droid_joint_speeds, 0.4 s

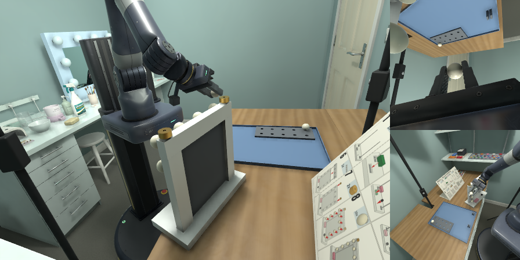R joints 14 26 109 59 66 29, 428 88 275, 13 77 -62, -96 -6 -28, 28. Torso joints 580. Base. Camera 843 -413 454, -66 62 -43, 72 68 -12

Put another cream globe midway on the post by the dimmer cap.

[0.43, -0.03, 0.24, 0.26, 0.04, 0.03, 1.00, 0.000, 0.000, 0.000, 0.000]
